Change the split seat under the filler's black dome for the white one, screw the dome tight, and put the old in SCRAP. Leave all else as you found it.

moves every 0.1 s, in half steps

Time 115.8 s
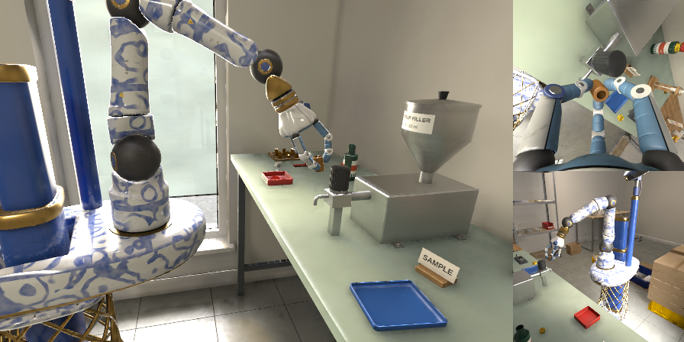C518 R536547428552585497547468418020t500482646i515509646m484509646e429464433

R486480609501474504500
R485488612501474504500
R485494612501474506500
R485502612501474506500
R486506609501472506500
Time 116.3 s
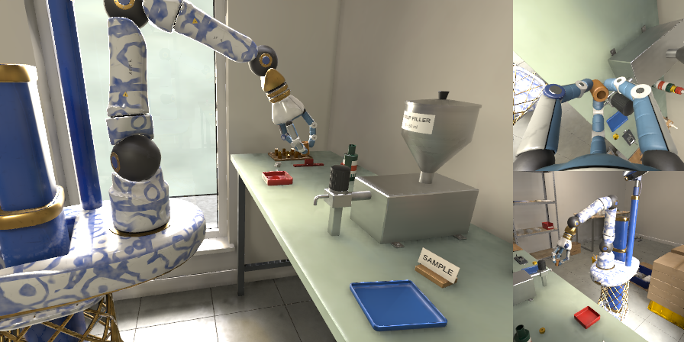C518 R532545457548587508566470431020t500482646i515509646m484509646e427464435

R486512609502472508500
R486516607502474510500
R486518607502474508500e589506436
R486522609500474508500e606516441
R488526607500476508500e609526466
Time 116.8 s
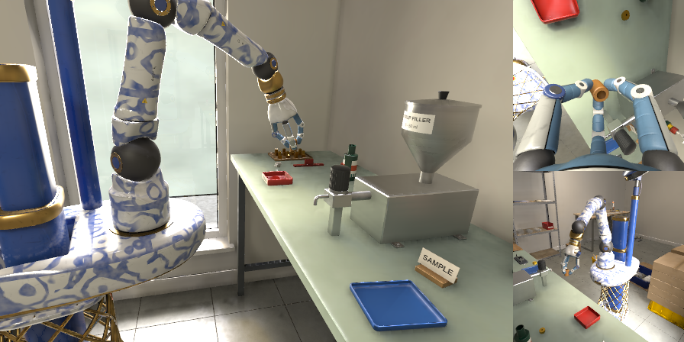C518 R528550485538591518582476448020t500482646i515509646m484509646e445465423

R486534607498476509500i494496498m507494497e604532498
R486538605500476508500
R487540603500478508500
R487546601497480507500
R486550599497480507500
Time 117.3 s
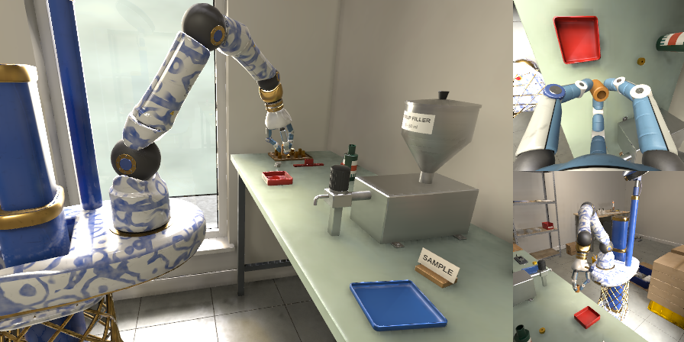C518 R524561513527594522592481466020t500482646i515509646m483509647e469475429

R487558593497482507500e569552557
R487564584497484507500e562556558
R491564563499488504500e545548550
R492558541500490502500
R497538517
